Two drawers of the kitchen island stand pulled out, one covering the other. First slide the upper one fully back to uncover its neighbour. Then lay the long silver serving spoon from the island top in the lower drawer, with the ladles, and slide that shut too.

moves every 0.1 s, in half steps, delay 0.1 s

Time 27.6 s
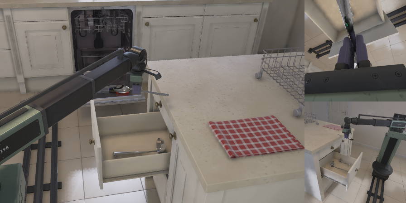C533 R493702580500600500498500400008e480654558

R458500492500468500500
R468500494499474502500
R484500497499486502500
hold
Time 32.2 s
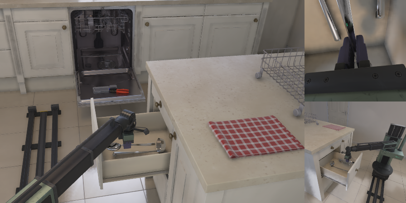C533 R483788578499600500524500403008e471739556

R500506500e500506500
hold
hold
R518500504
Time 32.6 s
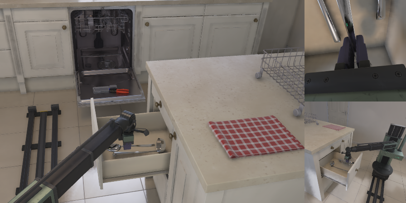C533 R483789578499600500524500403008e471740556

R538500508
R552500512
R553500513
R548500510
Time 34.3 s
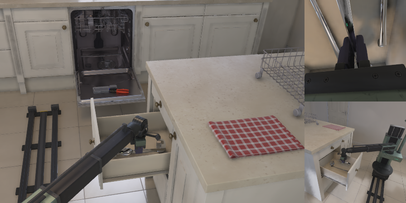C533 R499801581499600500524500403008e486753560

R500554500e498542499
R500554500e498542499
R500554500e498542499
R500550500e498542499
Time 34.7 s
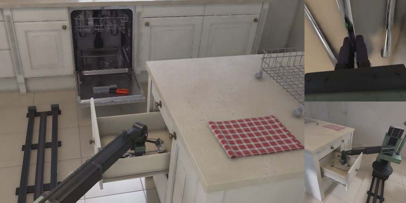C533 R499811581499600500524500403008e486763560

R500538500e498540499
R500520500e498520499
hold
hold
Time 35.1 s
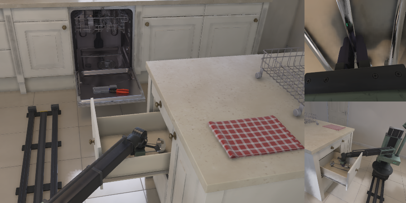C533 R499817581499600500524500403008e486768560

R500500500500498500526
hold
hold
hold
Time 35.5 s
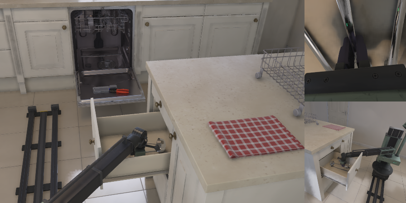C533 R499817581499600500525500403009e486768560

hold
hold
hold
hold
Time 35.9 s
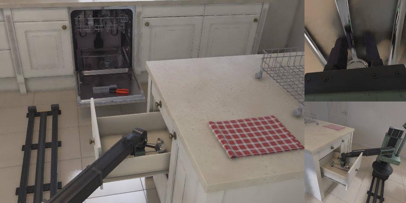C533 R499817581499600500525500403034e486768560

hold
hold
hold
R500500500
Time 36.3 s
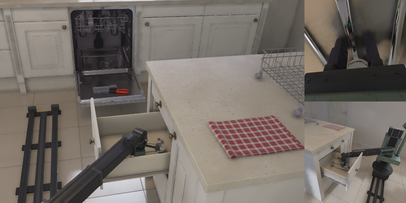C533 R499817581499600500525500403034e486768560

R500492500e498492499
R500478500e498478499
R500466500e498466499
R500456500e498460499
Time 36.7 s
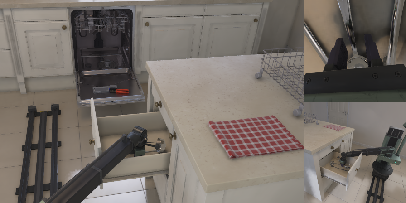C533 R499813581499600500525500403034e486764560

R500446500e498458499
R500442500e498456499
R500446500e498458499
R500444500e498458499
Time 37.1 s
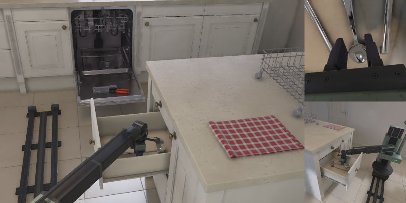C533 R499803581499600500525500403034e486754560

R500442500e498458499
R500444500e498458499
R500444500e498458499
R500444500e498458499
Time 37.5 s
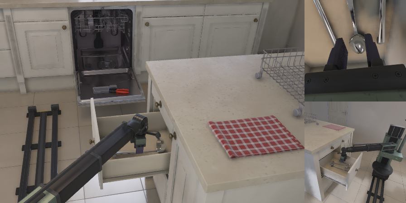C533 R499793581499600500525500403034e486744560

R500444500e498458499
R500444500e498458499
R500448500e498458499
R500454500e498458499
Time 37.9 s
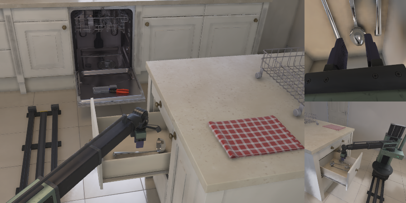C533 R499784581499600500525500403034e486737560

R500468500e498468499
hold
R500500500
hold
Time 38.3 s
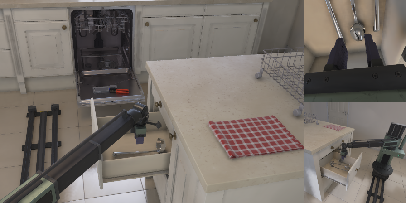C533 R499779581499600500525500403034e486730560

hold
R497498497497490488497
R494496495492476474494
R492492494486464463500
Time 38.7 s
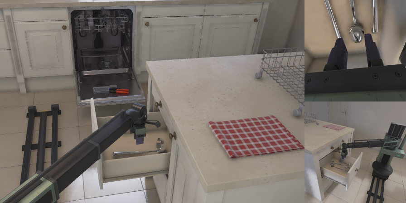C533 R498778581509600497533494406034e481730561

R492486492484458458490
R488478492483454455500
R488470492483452451496
R487460494483452451500
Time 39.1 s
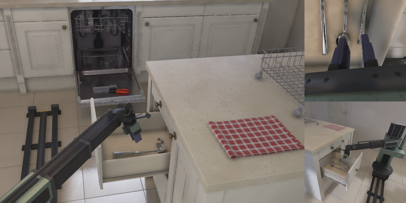C533 R496774579544590494556468424020e463730560

R489454495483452451495
R488448497481450450500
R486444498481450450496
R484440497483452451500
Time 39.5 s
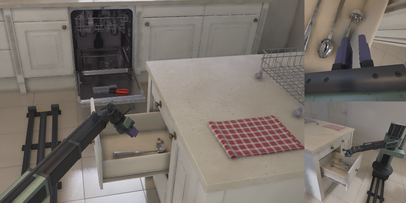C533 R493763578574567506562436454011e448730553

R483438499483452451497
R483436499483452451500
R481434498483450451500
R477436498483450451500
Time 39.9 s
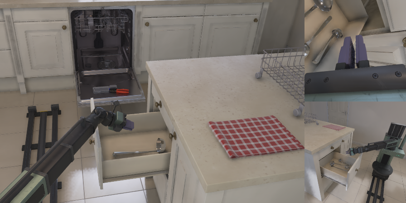C533 R490751578587543526548414482007e440730544

R469438497484454451493
R438446488485466456500
R406458476485482465500
R388474467492502479500
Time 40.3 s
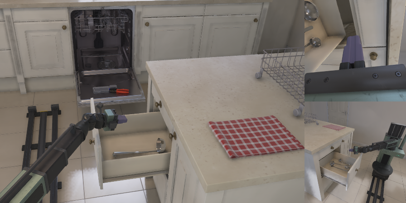C533 R475738575586516548515401506000e426730528

R385490462497520492500
R382496461501528498500
R384504461501528503500
R395532466496526520500
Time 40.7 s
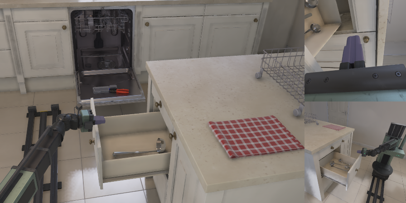C533 R453737568593514535513401505000e407730526

R412564472490522537500
R440586482486512551500
R465594491485504559500
R478582495487502553500
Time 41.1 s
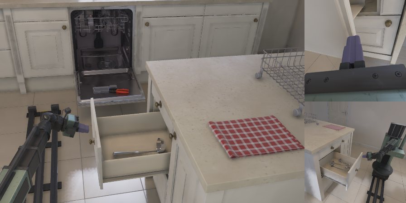C533 R436753562585548521546412512000e393730527

R484558497491502540500
R492532499496500524500
R498512499
R500502500499500502500
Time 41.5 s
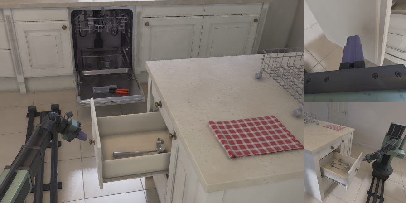C533 R433761562575564518562423515000e395730528

hold
hold
hold
R526500505
R550500511
